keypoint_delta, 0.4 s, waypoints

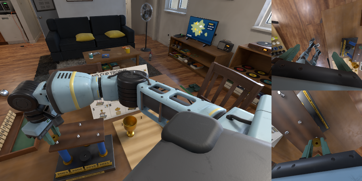R -316 451 299, 0 100 0, -16 0 -99, 26. L -351 215 -110, -1 100 -1, 7 1 100, 110. Base. Head -46 37. Camera 1415, 0 60 80, 100 0 0

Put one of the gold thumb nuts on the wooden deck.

R500508500496500474504500526 L500500501 B500500500
